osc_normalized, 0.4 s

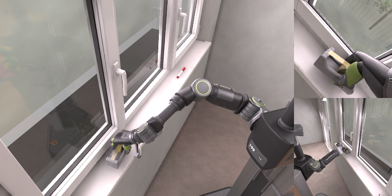R 671 -236 79, 9 -8 -99, 79 -60 12, 53, tips 17 15 114, 24 85 113, 6 84 114, -12 84 111, -28 81 98. Camera 711 351 952, -20 -70 -68, -96 28 1

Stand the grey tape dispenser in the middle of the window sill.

[-0.377, -0.404, 0.013, 0.001, -0.002, -0.044, 0.09, 0.000, 0.000, 0.000, 0.000, 0.000, 0.000, 0.000, 0.000, 0.000, 0.000, 0.000, 0.000, 0.000, 0.000, 0.000]
